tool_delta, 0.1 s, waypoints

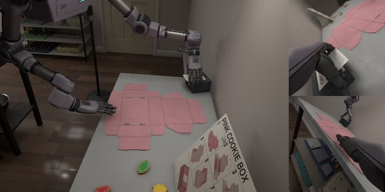R -228 712 853, 19 98 9, 88 -21 42, 30, tips 56 104 75, 30 143 97, 5 154 102, -20 142 102, -44 122 85. L 282 648 1150, 1 100 -2, 5 2 100, 96, tips 15 29 113, 26 -109 121, 5 -120 119, -17 -116 116, -41 -107 100. Base. Camera 1506, 1 56 83, 100 -2 0

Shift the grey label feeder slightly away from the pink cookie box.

R501500500500500499499t500500500i500500500m500501499r500503496l500500500 L502504501500500500500t501491505i500503501m500511504r500504502l501504503 B500500500
